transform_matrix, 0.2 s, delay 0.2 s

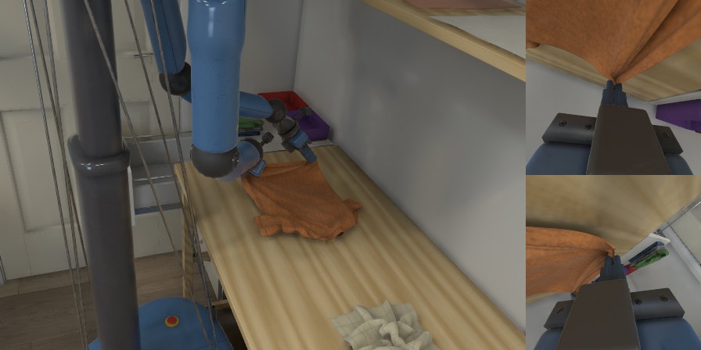R 342 146 844, 33 66 -68, -67 67 32, 3. L 566 138 846, 61 -14 -78, 1 99 -17, 3. Base. Camera -272 -1072 1665, 41 75 -52, 89 -44 7
right matrix: -0.665 -0.671 0.329 0.342 -0.347 0.667 0.659 0.146 -0.661 0.324 -0.676 0.844; gripper: 0.003
left matrix: -0.790 0.007 0.613 0.566 -0.096 0.986 -0.136 0.138 -0.605 -0.166 -0.779 0.846; gripper: 0.003
base: 0.000 0.000 0.000

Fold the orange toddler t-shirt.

right matrix: -0.633 -0.676 0.376 0.339 -0.300 0.662 0.686 0.172 -0.714 0.322 -0.622 0.818; gripper: 0.005
left matrix: -0.757 -0.033 0.653 0.564 -0.111 0.991 -0.078 0.164 -0.644 -0.132 -0.753 0.820; gripper: 0.000
